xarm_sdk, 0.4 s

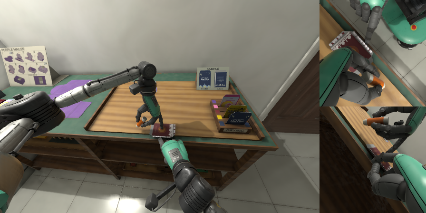R 399 91 748, 39 14 -91, 71 59 39, 0, tips 32 78 94, 29 110 121, 5 40 64, -10 37 58, -22 37 55. L 464 227 828, -22 59 -77, 9 80 59, 12, tips 16 -32 124, 21 -59 127, 4 -58 126, -20 -139 104, -20 -37 55. Base. Head 18 29. Camera 189 28 1205, 69 27 -67, 30 -95 -7
right.set_servo_cartesian([399.0, 91.0, 748.2, 156.6, 7.4, 126.4])
right.set_gripper_position(0)
right.move_thumb(32.3, 77.7, 94.2)
right.move_index(29.3, 109.7, 121.4)
right.move_middle(5.2, 40.1, 64.1)
right.move_ring(-9.7, 37.3, 58.5)
right.move_little(-22.0, 37.4, 54.6)
left.set_servo_cartesian([463.7, 227.3, 827.6, 142.7, -13.3, -176.4])
left.set_gripper_position(104)
left.move_thumb(15.7, -31.6, 123.9)
left.move_index(21.1, -59.2, 127.0)
left.move_middle(4.0, -57.6, 125.7)
left.move_ring(-20.3, -138.5, 104.3)
left.move_little(-20.4, -37.3, 54.7)
base.move(0.0, 0.0, 0.0)
head.move(18.1, 29.3)

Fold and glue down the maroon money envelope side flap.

right.set_servo_cartesian([407.0, 92.3, 757.5, 156.7, 7.3, 126.3])
right.move_thumb(32.2, 77.7, 94.1)
right.move_index(28.3, 109.5, 121.4)
right.move_middle(5.2, 39.8, 64.4)
right.move_ring(-9.8, 37.4, 58.4)
right.move_little(-21.7, 36.6, 55.0)
left.set_servo_cartesian([462.9, 229.1, 823.1, 140.8, -14.1, -175.9])
left.set_gripper_position(0)
left.move_thumb(16.5, -42.9, 120.7)
left.move_index(20.6, -50.7, 123.9)
left.move_middle(4.1, -52.9, 123.3)
left.move_ring(-22.6, -137.2, 105.3)
left.move_little(-20.2, -36.7, 55.3)
base.move(0.0, -0.1, 0.0)
